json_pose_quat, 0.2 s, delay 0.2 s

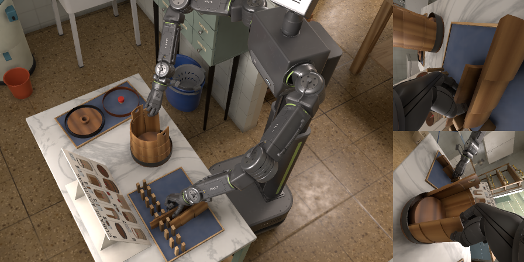R 518 -183 168, 39 -9 -92, 38 92 7, 3, tips 13 30 105, 21 46 106, 4 47 105, -9 36 47, -18 35 42. L 576 247 61, 49 35 -80, -16 94 31, 13, tips 12 -27 105, 20 -53 106, 5 -52 105, -9 -34 55, -18 -33 50. Base. Camera 836 906 1637, -26 -52 -82, -92 38 6
{"right": {"position": [0.518, -0.183, 0.168], "rotation": [0.202, 0.195, 0.960, -0.006], "gripper": 0.003, "thumb": [0.013, 0.030, 0.105], "index": [0.021, 0.046, 0.106], "middle": [0.004, 0.047, 0.105], "ring": [-0.009, 0.036, 0.047], "little": [-0.018, 0.035, 0.042]}, "left": {"position": [0.576, 0.247, 0.061], "rotation": [0.265, -0.038, 0.948, 0.174], "gripper": 0.013, "thumb": [0.012, -0.027, 0.105], "index": [0.020, -0.053, 0.106], "middle": [0.005, -0.052, 0.105], "ring": [-0.009, -0.034, 0.055], "little": [-0.018, -0.033, 0.050]}, "base": [0.000, 0.000, 0.000]}

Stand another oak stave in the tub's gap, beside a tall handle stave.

{"right": {"gripper": 0.012, "thumb": [0.013, 0.026, 0.104], "index": [0.021, 0.053, 0.105], "middle": [0.005, 0.053, 0.104], "ring": [-0.009, 0.036, 0.048], "little": [-0.018, 0.034, 0.043]}, "left": {"gripper": 0.000, "thumb": [0.012, -0.028, 0.104], "index": [0.020, -0.050, 0.106], "middle": [0.005, -0.045, 0.105], "little": [-0.017, -0.033, 0.049]}}
